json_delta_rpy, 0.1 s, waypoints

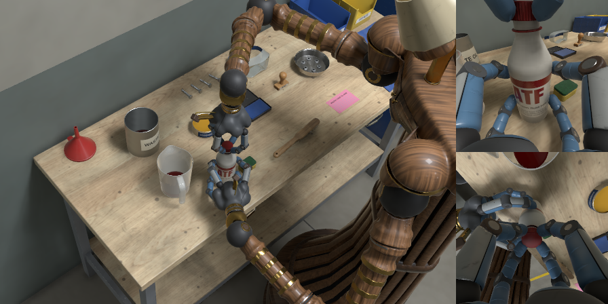R 547 -69 210, -1 0 -100, -55 -84 0, 30, tips 0 -25 177, 24 1 177, -1 25 178, -25 0 178. L 542 -61 88, 19 -97 -14, -71 -24 67, 83, tips 0 53 178, 50 -10 177, 4 -50 178, -51 6 178. Camera 582 1082 1624, -2 -62 -78, -100 -6 7

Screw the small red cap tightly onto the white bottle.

{"right": {"position": {"x": -0.9, "y": 0.3, "z": -3.0}, "rotation": {"roll": 0.0, "pitch": -0.1, "yaw": 0.0}, "grip": 0.08, "thumb": {"thumb_x": 0.0, "thumb_y": 20.0, "thumb_z": -11.2}, "index": {"index_x": -30.9, "index_y": -1.3, "index_z": -19.1}, "middle": {"middle_x": 0.8, "middle_y": -31.0, "middle_z": -18.3}, "ring": {"ring_x": 32.0, "ring_y": 0.8, "ring_z": -19.1}}, "left": {"position": {"x": -0.3, "y": 0.6, "z": 0.3}, "rotation": {"roll": 0.0, "pitch": -0.2, "yaw": 0.0}, "grip": 0.35, "thumb": {"thumb_x": 1.0, "thumb_y": -17.5, "thumb_z": -4.8}, "index": {"index_x": -24.2, "index_y": 24.1, "index_z": -8.7}, "middle": {"middle_x": -18.5, "middle_y": 23.7, "middle_z": -9.2}, "ring": {"ring_x": 23.7, "ring_y": -20.0, "ring_z": -8.4}}}
